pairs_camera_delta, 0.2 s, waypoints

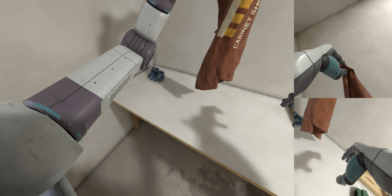R 565 60 388, 9 58 81, 33 -79 52, 68, tips 21 14 153, 30 103 155, 6 103 155. L 344 -567 222, 64 -6 77, -32 89 34, 0, tips 22 -47 153, 31 -68 156, 5 -62 153. Base. Head 35 40. Camera 514, 0 -77 -64

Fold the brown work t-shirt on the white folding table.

R: position x=+0 y=+0 z=+0 grip=+1 thumb thumb_x=+0 thumb_y=+0 thumb_z=+0 index index_x=+0 index_y=+0 index_z=+0 middle middle_x=+0 middle_y=+0 middle_z=+0 | L: position x=+5 y=-23 z=-24 rotation rx=+1.4 ry=+1.1 rz=-1.3 thumb thumb_x=+4 thumb_y=-35 thumb_z=-16 index index_x=-4 index_y=+28 index_z=-13 middle middle_x=+2 middle_y=+8 middle_z=-4 | base forward=+0 left=+0 turn_left=+0.0
